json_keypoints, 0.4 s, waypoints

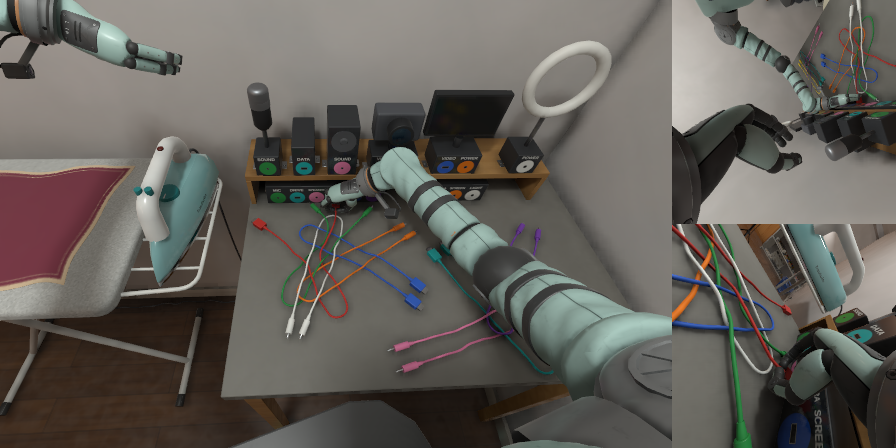R 592 -205 13, 24 10 -96, 29 94 17, 0, tips 17 30 90, 16 44 92, 6 38 53. L 636 47 381, 53 -66 -53, 78 63 0, 20, tips 13 -23 105, 18 -55 105, 4 -56 105. Base. Head -19 46. Camera 120 -26 606, 57 -22 -79, -32 -95 3
{"right": {"points": [562.9, -216.2, 129.3, 589.4, -214.0, 11.8, 595.2, -195.1, 15.2], "thumb": [17.3, 30.5, 90.2], "index": [15.8, 44.2, 91.9], "middle": [5.8, 37.6, 52.6]}, "left": {"points": [572.3, 126.6, 444.9, 651.6, 60.0, 381.0, 620.4, 34.9, 381.0], "thumb": [12.9, -23.0, 104.7], "index": [17.7, -55.5, 105.3], "middle": [3.6, -55.8, 105.4]}, "base": [0.0, 0.0, 0.000], "head": [-0.332, 0.811]}

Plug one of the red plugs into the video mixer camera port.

{"right": {"points": [573.1, -219.9, 129.7, 599.7, -217.6, 12.3, 605.4, -198.7, 15.7], "thumb": [15.4, 35.5, 87.9], "index": [16.9, 38.9, 88.7], "middle": [5.8, 37.6, 52.5]}, "left": {"points": [573.0, 126.9, 444.5, 652.3, 60.5, 380.5, 620.9, 35.2, 380.5], "thumb": [12.8, -22.7, 104.8], "index": [17.7, -55.5, 105.5]}, "base": [0.0, 0.1, 0.000]}
